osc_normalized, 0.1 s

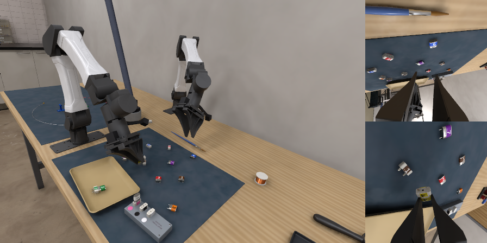R 381 -248 49, 56 -1 -83, 76 42 50, 18. L 418 -35 84, 20 -65 -74, 93 -11 34, 33. Camera 813 -586 439, -57 71 -41, 76 65 8

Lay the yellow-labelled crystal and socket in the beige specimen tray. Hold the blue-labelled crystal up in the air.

[-0.060, -0.065, -0.003, -0.094, 0.061, -0.015, 0.79, 0.031, -0.004, -0.022, 0.058, 0.067, 0.063, 0.12]
